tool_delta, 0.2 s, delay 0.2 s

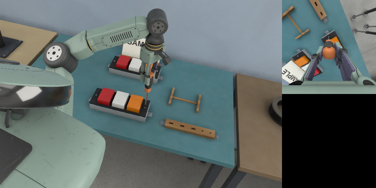R 96 673 782, 0 100 0, -72 0 -70, 31. Base. Camera 894, 7 70 71, 100 -10 0

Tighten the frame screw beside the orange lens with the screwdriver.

R499498504499500537469 B500500500
